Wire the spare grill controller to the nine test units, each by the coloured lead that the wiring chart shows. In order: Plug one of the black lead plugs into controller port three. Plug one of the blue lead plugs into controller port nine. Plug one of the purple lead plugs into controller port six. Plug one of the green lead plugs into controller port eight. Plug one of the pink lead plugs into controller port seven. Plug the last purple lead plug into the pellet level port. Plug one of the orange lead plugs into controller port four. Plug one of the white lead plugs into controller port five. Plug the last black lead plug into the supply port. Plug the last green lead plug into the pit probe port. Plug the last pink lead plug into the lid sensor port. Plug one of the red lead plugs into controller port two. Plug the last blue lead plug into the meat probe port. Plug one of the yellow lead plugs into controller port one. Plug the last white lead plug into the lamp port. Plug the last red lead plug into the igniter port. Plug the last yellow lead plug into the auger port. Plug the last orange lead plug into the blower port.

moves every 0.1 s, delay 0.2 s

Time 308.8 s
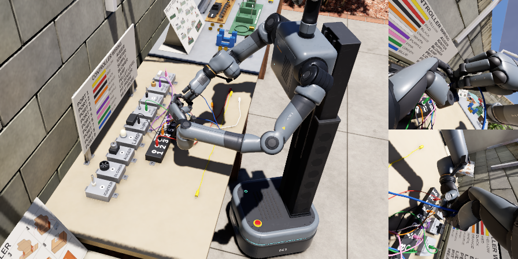C541 R500776616445578529457502410005t517535623i524556625m506555625r487540565e553779701 L499780622545496589587522457000t518467607i525445609m506455564r486457556e583775546

Rr500500497
Rt501512496r500500497
Rt501514496i499492497m500492496r500500497
Rt501512496i499493497m500493496
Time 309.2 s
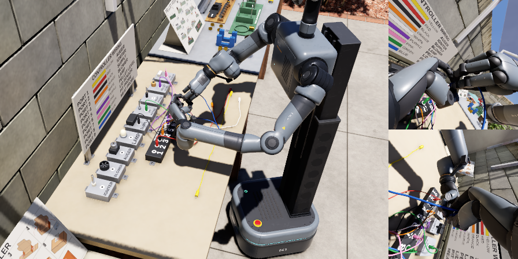C541 R500776616445578528457502410004t517535623i524556625m506555625r487540561e553779701 L499780622545496589587522457000t518467607i525445609m506455564r486457556e583775546

Rt501511496r500501498
Rt501512496
Rt501511497m500493497r500501499
Rr500501499
Rr500501499
Rt501513496m500492496r500501499 Lt503490496
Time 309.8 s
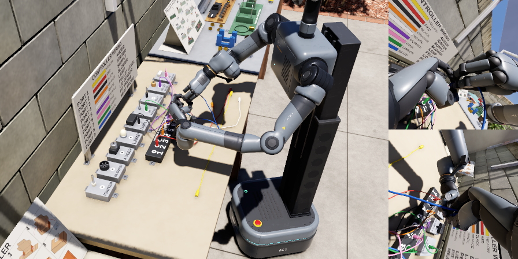C541 R500776616445578528457502410004t517535623i524556625m506555625r487541557e553779701 L499780622545496589587522457000t518467607i525445609m506455564r486457556e583775546

Rt502515495i499492497
Rt501513496r500501500
Rt501511497i499493498m500493497
hold
Lt502495498i500506497
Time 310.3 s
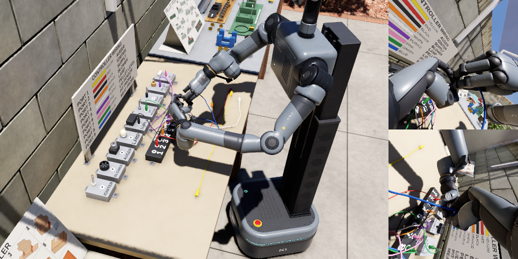C541 R500776616445578529457502410004t517535623i524556625m506555625r486543556e553779701 L499780622545496589587522457000t518467607i525445609m506455564r486457556e583775546

Rt501513496i499492497m500492496 Lt501500500i500501500
Rt501515494m500491495 Lt500501500i500499500
Rt502517494i499491496 Lt500501500i500498500
Rt501511496i500494497m500493496 Lt500502499i500498499
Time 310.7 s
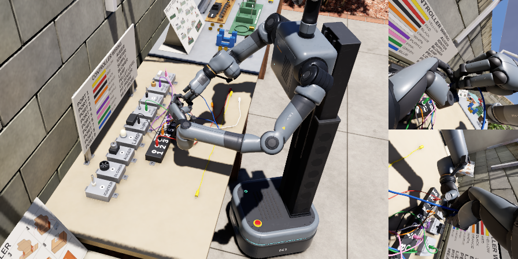C541 R500776616445578529457502410004t517535623i524556625m506555625r486543556e553779701 L498780622545496589587522457002t517468608i525444609m506455564r486457556e583775546

Rt501510497 Lt501503500i500497500
Lt501506500i501492500m500501504r500501504
Lt501506500m500500506r500501505
Lt500505500i500496500m500500506r500501505
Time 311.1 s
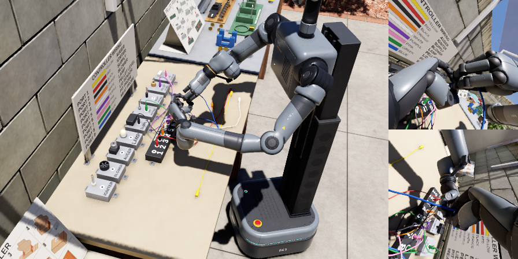C541 R500776616445578529457502410004t517535623i524556624m506555624r486543556e553779701 L499780622545496589587522457006t517471608i525441609m506456564r486457556e583775546

Lm500500506r500501505
Lm500500505r500501505
L500500500r500501504
R501498499 L499502500t500498500
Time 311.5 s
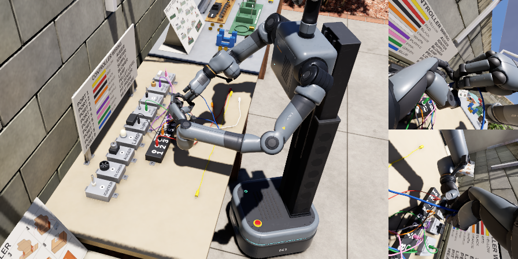C541 R500776617445578529457502410004t517535623i524555624m506555624r486543556e553779701 L499780622545496589587522457014t517476608i526435609m506456572r487459563e583775546

R502496499 L496504500
R503495498 L492506495t500497500
R503496498 L488506486t500497500
R503497499 L487505480
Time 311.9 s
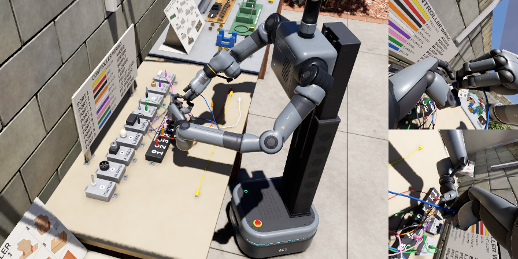C541 R501775616445578529457502410004t517535623i524555624m506555624r486543556e553779701 L497781621545496589587522457012t517475608i526435609m506456574r487460566e582775547

L488503480
L492502485
R500500500
hold
